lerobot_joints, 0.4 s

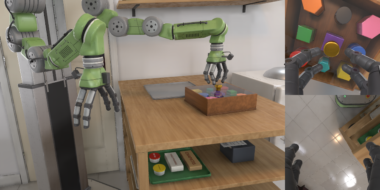R joints 10 -26 79 61 117 151 16, 452 -265 983, 0 0 -100, -1 100 0, 126, tips 18 -74 147, 18 74 147, -18 74 147, -18 -74 147. L joints 17 48 28 17 37 -113 82, 664 373 974, 1 0 -100, -46 -89 0, 45, tips 18 31 147, 18 -30 147, -18 -28 146, -18 28 147. Torso joints 783. Base. Camera 915 -769 1226, -49 83 -27, 86 50 -4
{"right_j1.pos": 10.5, "right_j2.pos": -26.5, "right_j3.pos": 79.0, "right_j4.pos": 61.4, "right_j5.pos": 117.3, "right_j6.pos": 150.8, "right_j7.pos": 16.5, "right_grip.pos": 100, "right_thumb_x.pos": 18.4, "right_thumb_y.pos": -73.8, "right_thumb_z.pos": 146.7, "right_index_x.pos": 18.4, "right_index_y.pos": 73.7, "right_index_z.pos": 146.7, "right_middle_x.pos": -18.4, "right_middle_y.pos": 73.7, "right_middle_z.pos": 146.7, "right_ring_x.pos": -18.4, "right_ring_y.pos": -73.7, "right_ring_z.pos": 146.7, "left_j1.pos": 16.8, "left_j2.pos": 48.1, "left_j3.pos": 27.5, "left_j4.pos": 17.2, "left_j5.pos": 36.9, "left_j6.pos": -112.5, "left_j7.pos": 82.4, "left_grip.pos": 36, "left_thumb_x.pos": 18.5, "left_thumb_y.pos": 30.6, "left_thumb_z.pos": 146.7, "left_index_x.pos": 18.4, "left_index_y.pos": -30.2, "left_index_z.pos": 146.6, "left_middle_x.pos": -18.4, "left_middle_y.pos": -27.8, "left_middle_z.pos": 145.8, "left_ring_x.pos": -18.4, "left_ring_y.pos": 27.8, "left_ring_z.pos": 146.6, "t1.pos": 782.9, "forward.pos": 0.0, "left.pos": 0.0, "turn_left.pos": 0.0}

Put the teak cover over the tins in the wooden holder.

{"right_j1.pos": 10.5, "right_j2.pos": -25.6, "right_j3.pos": 76.7, "right_j4.pos": 63.0, "right_j5.pos": 117.1, "right_j6.pos": 151.1, "right_j7.pos": 16.2, "right_grip.pos": 100, "right_thumb_x.pos": 18.4, "right_thumb_y.pos": -73.8, "right_thumb_z.pos": 146.7, "right_index_x.pos": 18.4, "right_index_y.pos": 73.6, "right_index_z.pos": 146.7, "right_middle_x.pos": -18.4, "right_middle_y.pos": 73.6, "right_middle_z.pos": 146.7, "right_ring_x.pos": -18.4, "right_ring_y.pos": -73.6, "right_ring_z.pos": 146.7, "left_j1.pos": 22.8, "left_j2.pos": 26.6, "left_j3.pos": 53.0, "left_j4.pos": 27.4, "left_j5.pos": 51.6, "left_j6.pos": -126.5, "left_j7.pos": 86.0, "left_grip.pos": 55, "left_thumb_x.pos": 18.4, "left_thumb_y.pos": 41.9, "left_thumb_z.pos": 147.1, "left_index_x.pos": 18.4, "left_index_y.pos": -43.2, "left_index_z.pos": 146.8, "left_middle_x.pos": -18.4, "left_middle_y.pos": -43.1, "left_middle_z.pos": 147.2, "left_ring_x.pos": -18.4, "left_ring_y.pos": 43.0, "left_ring_z.pos": 146.8, "t1.pos": 787.1, "forward.pos": -0.1, "left.pos": 0.1, "turn_left.pos": 0.0}
